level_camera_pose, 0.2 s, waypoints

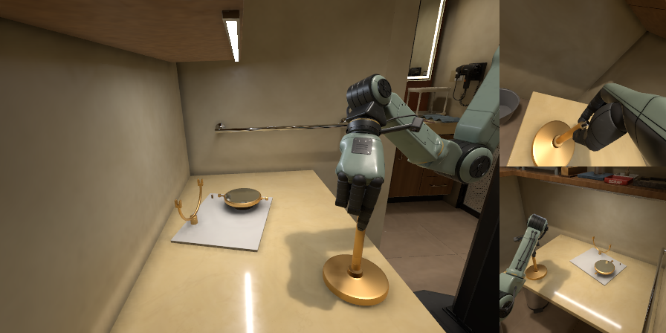R 214 267 430, -2 100 -2, -44 -3 -90, 5, tips 20 39 149, 21 71 152, 8 53 84, -13 49 75. Base. Camera 426, -1 33 94, 100 4 0
R553567358498600498456497410005t500500500i500500500m500500500r500500500 B500500500

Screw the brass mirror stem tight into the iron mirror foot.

R554567357498600498456497410011t500495500i501504500m500500499
